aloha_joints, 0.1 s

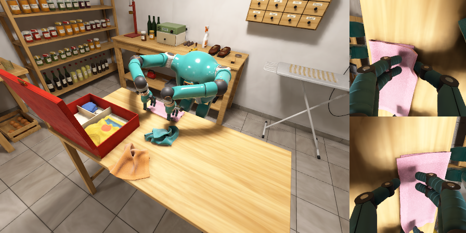R joints 126 48 -85 72 118 -101 -129, 534 -100 43, -35 0 -94, -94 -3 35, 27, tips 0 -22 145, 12 21 146, -12 21 146. L joints 127 45 -87 70 -60 98 55, 530 78 35, -37 -1 -93, 93 4 -37, 21, tips 0 19 145, 12 -19 146, -12 -19 147. Torso joints 329. Base. Camera 1261 485 714, -68 -37 -63, -51 86 5
[2.211, 0.783, -1.524, 1.228, -1.040, 1.717, 0.967, 0.17, 0.000, 0.019, 0.145, 0.012, -0.019, 0.146, -0.012, -0.019, 0.147, 2.193, 0.829, -1.476, 1.251, 2.054, -1.760, -2.260, 0.21, 0.000, -0.022, 0.145, 0.012, 0.021, 0.146, -0.012, 0.021, 0.146, 0.329, 0.000, 0.000, 0.000]

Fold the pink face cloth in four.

[2.195, 0.760, -1.524, 1.170, -1.025, 1.742, 0.934, 0.10, 0.000, 0.014, 0.145, 0.012, -0.015, 0.146, -0.012, -0.014, 0.147, 2.193, 0.829, -1.476, 1.251, 2.054, -1.760, -2.260, 0.21, 0.000, -0.022, 0.145, 0.012, 0.021, 0.146, -0.012, 0.022, 0.146, 0.329, 0.000, 0.000, 0.000]
